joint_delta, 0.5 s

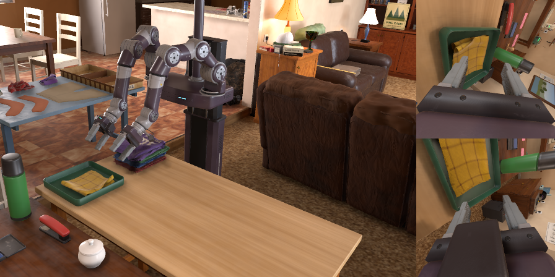R joints -14 31 63 65 12 -32 -92, 593 -85 938, 79 8 -61, 61 0 79, 67. L joints -13 43 38 84 9 -39 -89, 601 83 944, 79 -9 -60, 60 -1 80, 67. Torso joints 804. Base. Camera 1645 1269 1711, -75 -52 -40, -58 81 5

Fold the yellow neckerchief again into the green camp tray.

R563368559562404468541514 L566401522579413458521514 T496 B500500500
